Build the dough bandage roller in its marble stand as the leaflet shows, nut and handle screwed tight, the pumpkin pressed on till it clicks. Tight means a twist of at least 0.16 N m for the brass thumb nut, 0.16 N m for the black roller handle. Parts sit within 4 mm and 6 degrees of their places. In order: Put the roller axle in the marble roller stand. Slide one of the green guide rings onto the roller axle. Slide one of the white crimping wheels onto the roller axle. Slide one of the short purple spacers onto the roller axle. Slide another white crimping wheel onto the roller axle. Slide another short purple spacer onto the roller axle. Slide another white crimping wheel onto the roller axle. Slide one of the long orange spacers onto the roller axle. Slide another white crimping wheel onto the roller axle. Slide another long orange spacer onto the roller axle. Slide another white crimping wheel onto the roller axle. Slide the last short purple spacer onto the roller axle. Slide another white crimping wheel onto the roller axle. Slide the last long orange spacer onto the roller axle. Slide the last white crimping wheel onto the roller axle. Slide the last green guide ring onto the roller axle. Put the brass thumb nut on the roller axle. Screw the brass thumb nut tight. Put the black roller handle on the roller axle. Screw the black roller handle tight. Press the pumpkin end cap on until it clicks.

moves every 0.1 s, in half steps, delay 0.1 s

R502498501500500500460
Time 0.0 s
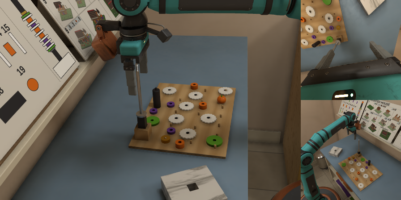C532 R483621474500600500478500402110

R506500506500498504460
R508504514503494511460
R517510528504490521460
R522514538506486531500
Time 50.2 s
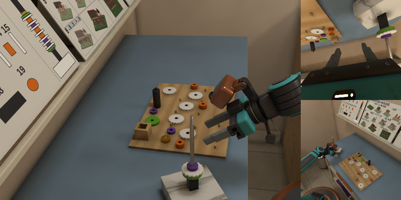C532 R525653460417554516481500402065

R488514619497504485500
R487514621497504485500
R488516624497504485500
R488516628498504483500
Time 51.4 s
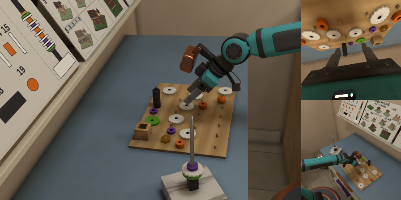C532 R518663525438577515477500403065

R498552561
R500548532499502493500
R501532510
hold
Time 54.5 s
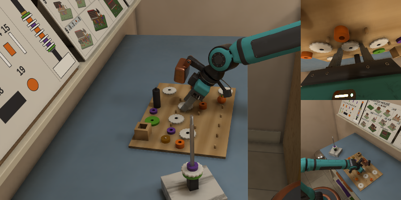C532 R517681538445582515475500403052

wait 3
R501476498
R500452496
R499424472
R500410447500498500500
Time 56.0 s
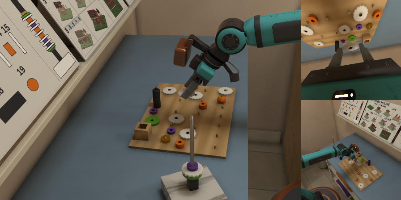C532 R516650508444582514477501403052

R495420382500496500500
R497422382500496500500
R497420382499496502500
R496422381497496501500
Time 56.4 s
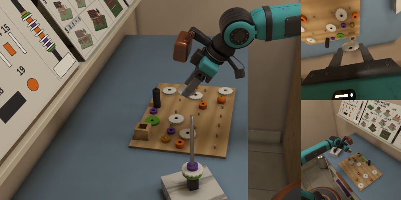C532 R515637488444582513479501402052

R496424381498496499500
R495428378498496499500
R497432375498496499500
R496438372497496501500
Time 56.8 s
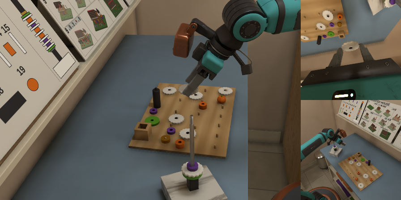C532 R514624469444582512480501402052

R495450369
R495460369500496500500
R495478378
R494492391498496499500
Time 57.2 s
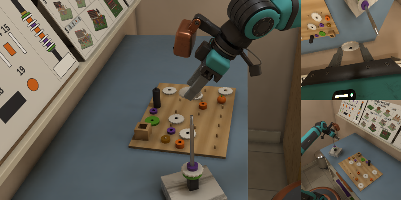C532 R514615448443582511482500402052

R497502416
R498506437
R500504463
hold
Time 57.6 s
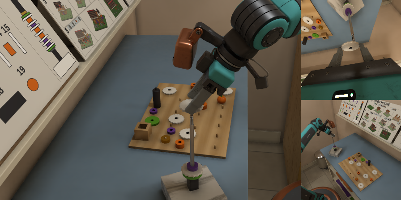C532 R513614432444582510483500401052

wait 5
R503498502
hold
hold
R503504502
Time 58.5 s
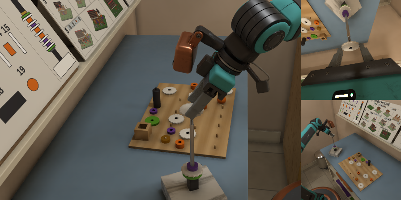C532 R513615430444582509483500401052

R503510502
R503518502
R502524501
R502528501
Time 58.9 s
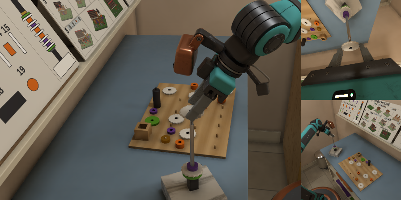C532 R513617430444582509483500401052

R502530501
R503530499
R503528499
R503526499
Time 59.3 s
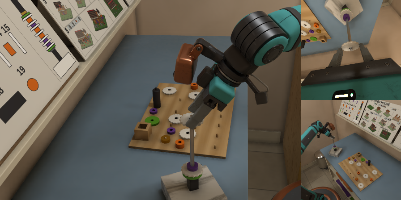C532 R513622430444582509483500401052

R503522502
R503514502
R502506501
hold
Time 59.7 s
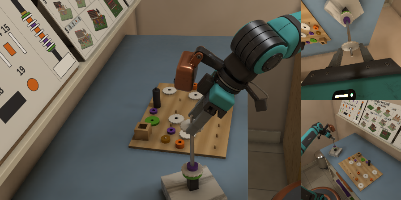C532 R513626430444582509483500401052

hold
hold
R502500501502500505508
R503504499504500514500
R503510502504500525500
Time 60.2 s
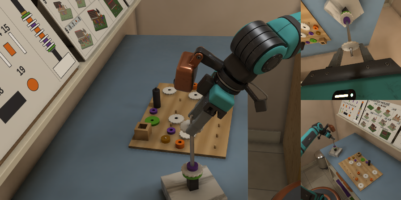C532 R513626430443582510483500401052

R503516502507500533500
R503520502507500541508
R504526500509500546500
R503534499508500548500
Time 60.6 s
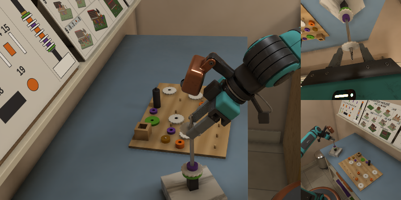C532 R513628430431571512483500401053

R504540500508500548500
R504546497507498541500
R504554497506498535500
R504566497503498523500
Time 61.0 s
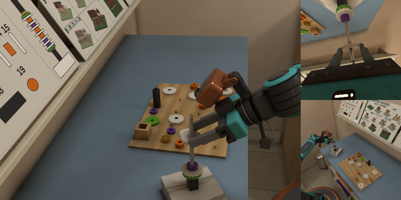C532 R513635430414549515483500402053

R503578499
R502576501
R502566501
R502546501
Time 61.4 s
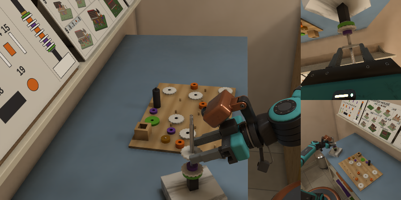C532 R513647430410540515484500401053

R503530499
hold
hold
hold
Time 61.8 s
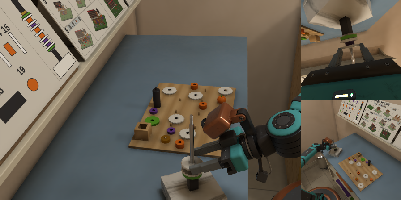C532 R513653430410540515484500401053

hold
R502502501500500500515
hold
hold
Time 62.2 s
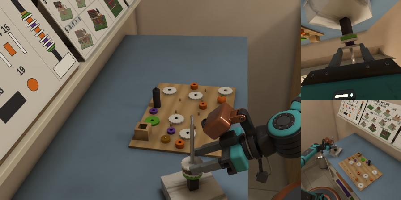C532 R513653430410540515484500401063

R502496501
R512492500
R530484496
R553472504499504497500
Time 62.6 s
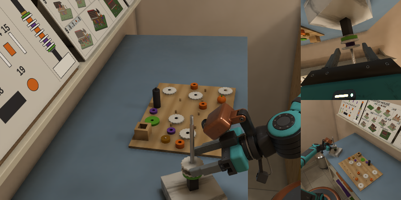C532 R514653430410540515484500401068

R570460523499512493500
R560456556498520487500
R529466592496530482500
R494480621494538478471
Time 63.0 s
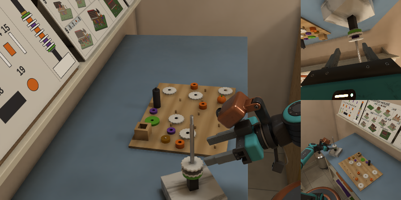C532 R524648435413544521477500403068

R469492634490542476500
R459502640489542475500
R455510638489542475500
R455522638488542477500
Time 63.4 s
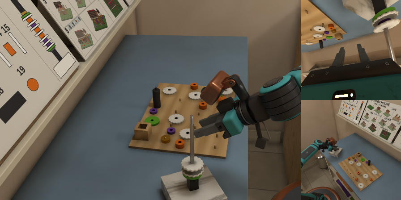C532 R519647456426557536456499410039

R455530633488544480500
R456540631486544481500
R457548630486544481500
R459558626483542481500
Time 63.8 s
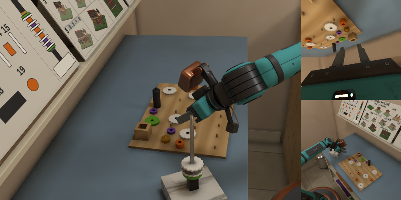C532 R511652478444569547436499424039

R462566621484542484500
R467572605483538486500
R473576586486534488500
R483572559489526491500
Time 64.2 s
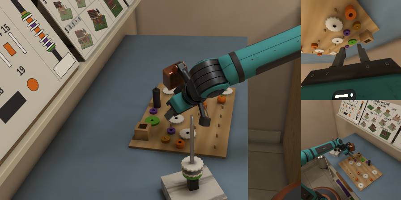C532 R504663497462578550420500440039

R493562533492520493500
R499544513
hold
hold
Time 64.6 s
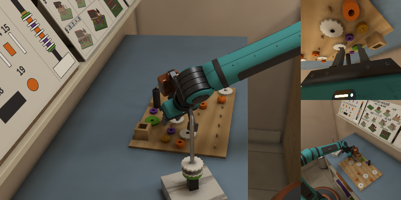C532 R503673503471582550414500449039

hold
hold
R500506500
R500512500
R500522500
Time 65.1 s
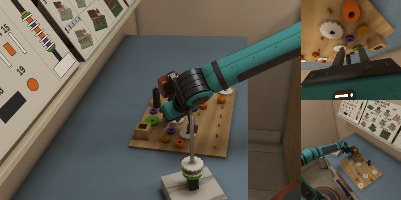C532 R502675503471582550414500449039

R500528500
R502528501
R502526501
R503516499
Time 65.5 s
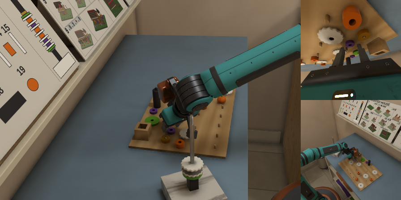C532 R502679503471582550414500449039

hold
hold
R502498501500500500461
hold
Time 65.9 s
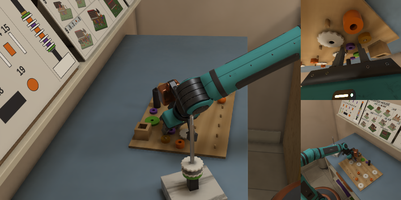C532 R502681503471582550414500449039

hold
hold
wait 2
R501476498
R502452497
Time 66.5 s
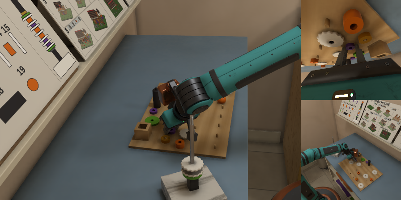C532 R502681503471582550414500449026

R504420481499494502500
R507402463499484502500
R507392442500474500500
R509392427500468500500
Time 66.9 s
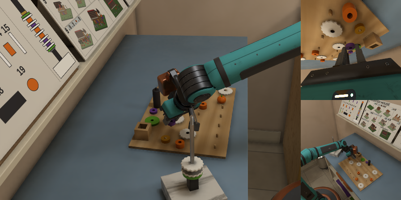C532 R503669499468582548416500445026

R508392420500466500500
R510394416500464500500
R512394413498464499500
R511398410498462499500
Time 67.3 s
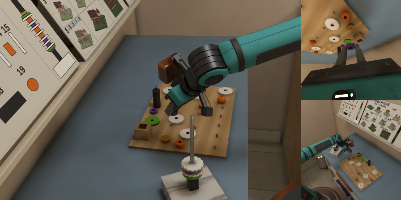C532 R504651486460582541429501430026

R512398408497462501500
R511400407499462502500
R511400406499462502500
R513404402500462500500
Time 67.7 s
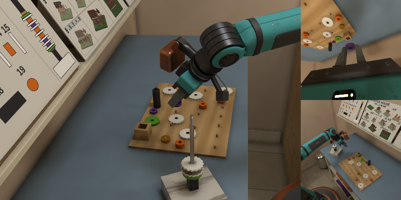C532 R506634471452582532446500416026

R514410398498462499500
R515418391498462499500
R516430385497464501500
R517446383499466502500
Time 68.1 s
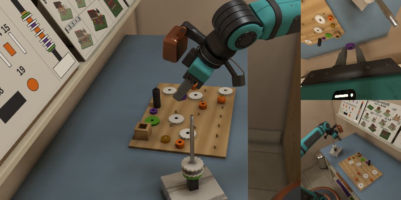C532 R508620454447582521465501406026

R518466391500472500500
R514486400500478500500
R512500422498486499500
R510506441498490499500
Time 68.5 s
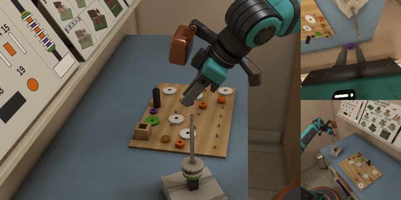C532 R511614436444582512480501402026

R507504467
hold
hold
hold
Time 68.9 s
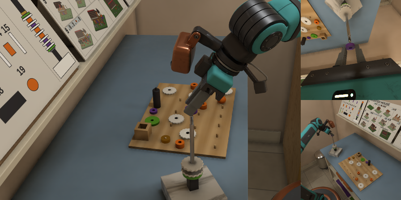C532 R512615430444582510483500401026

hold
R503502499499500502500
R503508499
R503518499
R503524499
R503530499
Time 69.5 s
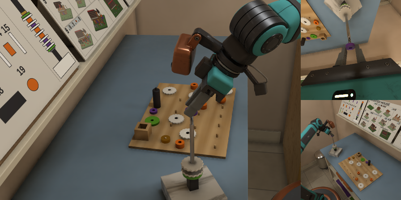C532 R512616430443582510483500401026

R503530499
R502530501
R502528501
R502526501
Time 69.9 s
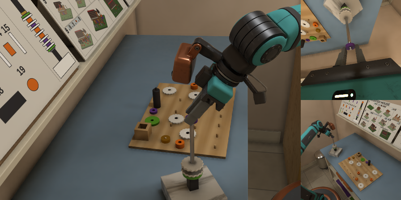C532 R512622430443582510483500401026

R503522502
hold
R502506501
hold
